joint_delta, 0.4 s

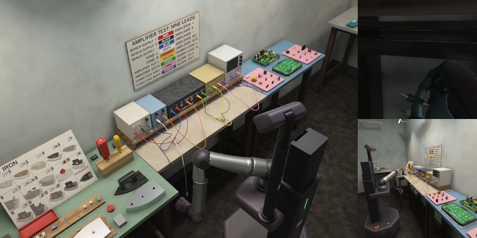R joints -48 74 19 99 -110 75 107, 408 292 457, 42 -61 -66, 86 51 8, 0, tips 18 35 106, 19 55 108, 7 45 63, -10 43 56, -22 41 51. Torso joints 417. Base. Camera -492 981 2113, 60 -47 -65, -65 -75 -6

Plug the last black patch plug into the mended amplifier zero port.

R628325595650546400581499t501505498i501494497m500500500r500500500l500500500 T499 B500500500
